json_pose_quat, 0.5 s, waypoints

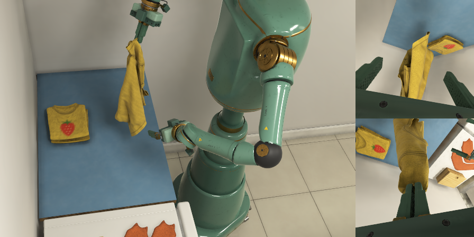R 432 -63 582, 33 30 -90, -65 76 1, 3. L 356 154 312, 26 -75 -61, 95 32 1, 110. Base. Camera 676 1267 1620, -22 -65 -73, -97 21 10
{"right": {"position": [0.432, -0.063, 0.582], "rotation": [0.212, -0.339, 0.913, 0.084], "gripper": 0.003}, "left": {"position": [0.356, 0.154, 0.312], "rotation": [0.361, 0.524, 0.729, -0.253], "gripper": 0.110}, "base": [0.000, 0.000, 0.000]}

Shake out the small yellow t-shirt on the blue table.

{"right": {"position": [0.448, -0.058, 0.583], "rotation": [0.217, -0.205, 0.953, 0.049], "gripper": 0.000}, "left": {"position": [0.332, 0.151, 0.336], "rotation": [0.394, 0.451, 0.768, -0.227]}}
